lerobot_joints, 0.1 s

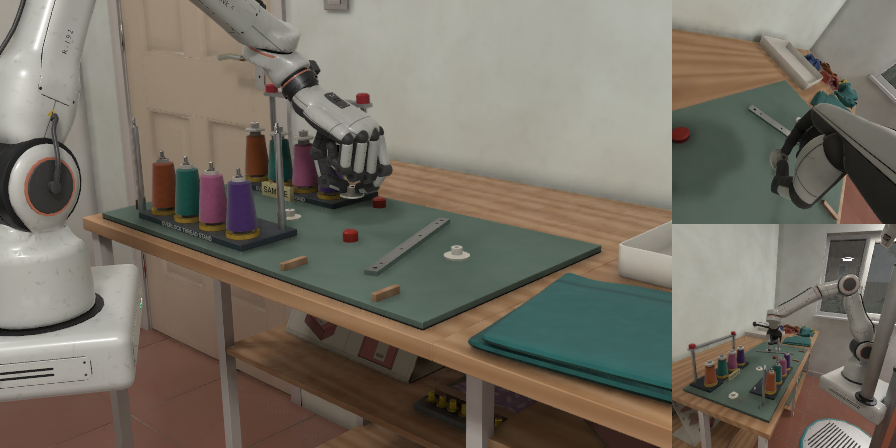R joints -45 18 105 -63 69 87, 544 301 81, 0 0 -100, 80 -60 0, 2, tips 24 47 154, 26 79 156, 9 62 94, -14 58 84, -30 57 76. Torso joints 424. Base. Camera 281 -1173 466, 15 95 -28, 99 -17 -3
{"j1.pos": -44.9, "j2.pos": 18.4, "j3.pos": 105.2, "j4.pos": -63.1, "j5.pos": 69.1, "j6.pos": 87.2, "grip.pos": 1, "thumb_x.pos": 24.4, "thumb_y.pos": 47.5, "thumb_z.pos": 154.2, "index_x.pos": 26.1, "index_y.pos": 79.3, "index_z.pos": 156.0, "middle_x.pos": 9.3, "middle_y.pos": 61.9, "middle_z.pos": 94.4, "ring_x.pos": -13.7, "ring_y.pos": 57.7, "ring_z.pos": 84.0, "little_x.pos": -30.2, "little_y.pos": 57.5, "little_z.pos": 75.8, "t1.pos": 424.5, "forward.pos": 0.0, "left.pos": 0.0, "turn_left.pos": 0.0}

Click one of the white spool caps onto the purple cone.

{"j1.pos": -44.2, "j2.pos": 11.0, "j3.pos": 109.1, "j4.pos": -62.6, "j5.pos": 71.4, "j6.pos": 82.7, "grip.pos": 0, "thumb_x.pos": 25.9, "thumb_y.pos": 57.4, "thumb_z.pos": 150.7, "index_x.pos": 28.0, "index_y.pos": 69.4, "index_z.pos": 151.0, "middle_x.pos": 9.3, "middle_y.pos": 61.9, "middle_z.pos": 90.4, "ring_x.pos": -14.5, "ring_y.pos": 58.2, "ring_z.pos": 81.3, "little_x.pos": -30.2, "little_y.pos": 58.5, "little_z.pos": 72.8, "t1.pos": 424.4, "forward.pos": 0.0, "left.pos": 0.0, "turn_left.pos": 0.0}
